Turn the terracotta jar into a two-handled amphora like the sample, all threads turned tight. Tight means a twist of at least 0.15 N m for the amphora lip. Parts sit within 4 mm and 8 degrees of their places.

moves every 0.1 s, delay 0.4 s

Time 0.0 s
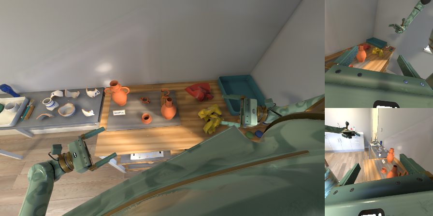C556 R564625332402507519516471594110e621553297 L450630296584507554554504416110e421609198

hold
R499496502499501499500 L497496502
R497489507497504498500 L493489507500499500500
R495479514494507496500 L487479513499498500500
R493469520492510494500 L481471519498496501500
R491463524491512493500 L477466522498496501500
R491462524490513493500 L476464523498496501500
R492468520491511495500 L480469520499496500500e485494514
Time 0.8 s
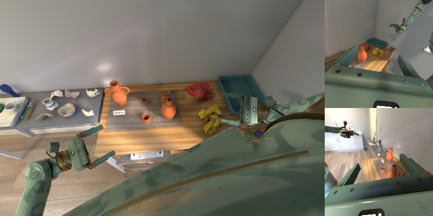C556 R563621335403511524521474594110e621547299 L447625299583508556555503417110e418608200

R495476514494508496500 L485477515499497500500e491496511
R498486508497505498500 L492487508
L497494503
L500499500
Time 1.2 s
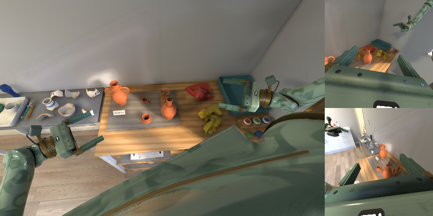C556 R560607343410523536533483593110e621530301 L439613307580511559559502420110e412605203

hold
hold
B502498497
B508493488
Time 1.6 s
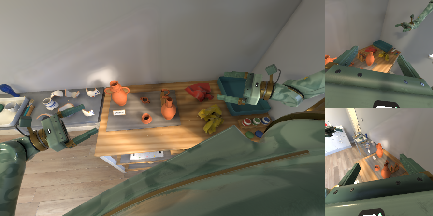C556 R559603346413527541539486591110e620520301 L436608310579511561561501421110e409604207

B515486477
R501501503499500500500 B521480467
B525476461
B527475459
B525476462
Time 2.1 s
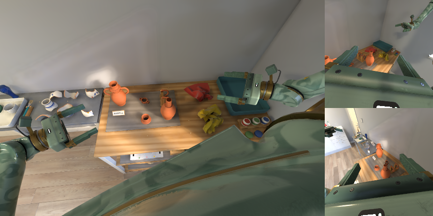C556 R559602346413527541538486591110e621521303 L436608311579510561561502421110e410604210

B520480468
B514486478
B507494489
hold
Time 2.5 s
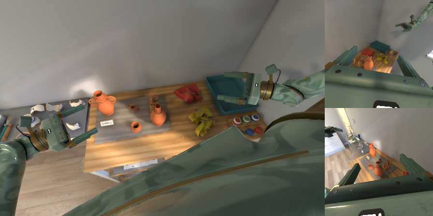C557 R559603346413527541538487591110e621520301 L436608310579511561561501421110e409604209

hold
hold
hold
hold
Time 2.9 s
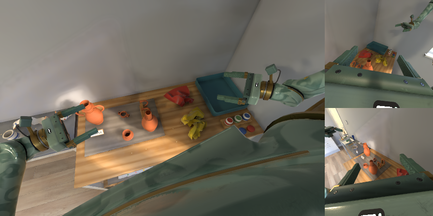C557 R559603346413527541538487591110e619520300 L436608310579511561561501421110e408604206

hold
hold
hold
hold
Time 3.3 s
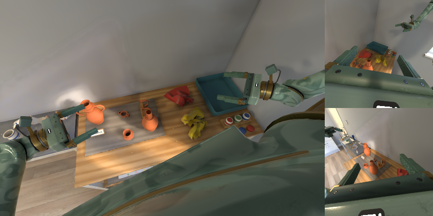C556 R559602346413527541538487591110e620520302 L436608310579511561561501421110e409604207

hold
Re499499500 Le498503500
R500499500e498499500 L500499500e497506500
Re498499499 Le496508500
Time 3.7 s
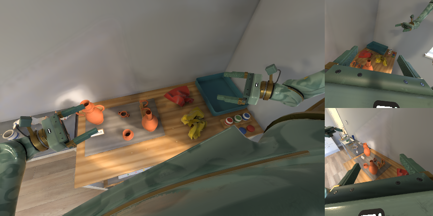C556 R559602346413527541538487591110e620520301 L436608310579511561561501421110e409604207

Re498499499 Le496508500
Re497500499 Le496509500
Re497500498 Le495511500
R501499500e496500498 Le494513500
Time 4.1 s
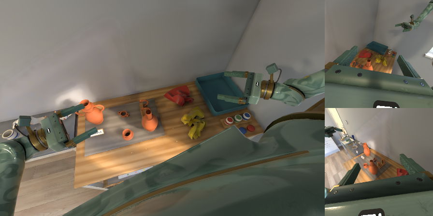C556 R559601346413527541538487591110e619519301 L436607310579511561561501421110e408604206

Re495500497 L500499499e493514500
Re494500497 Le492514501
Re494501496 Le492515501
Re494501495 Le492516502
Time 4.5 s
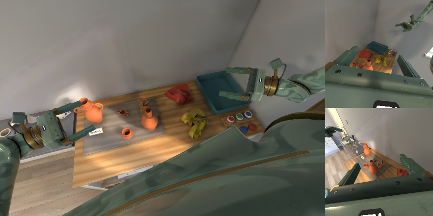C556 R559595346413527541538487591110e618513300 L436601310579511561561501421110e406603206

Re493501494 L501499500e491516503
R500499500e492502494 Le491516503
Re492502493 Le491516503
R500499500e492503493 Le491515504
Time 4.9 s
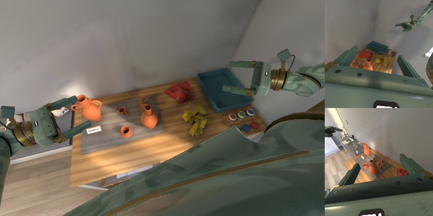C556 R559588346413527541538487591110e616506299 L436594310579511561561501421110e404601206

Re492503492 Le491515504
Re492504492 Le491515504
Re491504491 Le491514505
Re491505491 Le491514505
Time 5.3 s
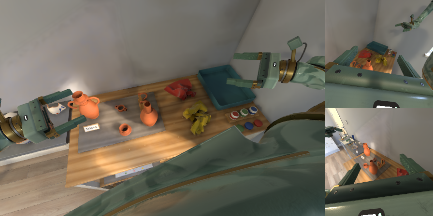C556 R559579345413527541538487591110e613497296 L436585310579511561561501421110e400599207

Re491505491 L500500499e491514505
Re491506491 L500500499e491514505
Re491506490 Le491513506
Re491507490 Le491513507
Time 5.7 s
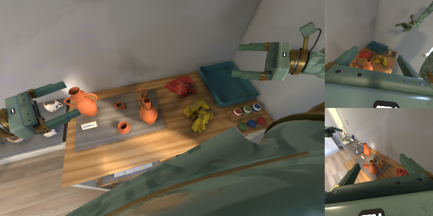C556 R560570345413527541538487591110e610490292 L437576309579511561561501421110e397596208

Re490507490 Le491513507
Re490508490 Le491513507
Re491508491 Le492511507
R500500500e493507493 L500500499e494508505
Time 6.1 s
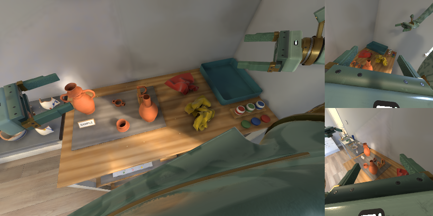C556 R560560344413528541539487591110e605483286 L437566308579511561561501421110e392593210

Re496505495 Le495506504
R500500500 L501501500
Re498504498 Le498504503
hold
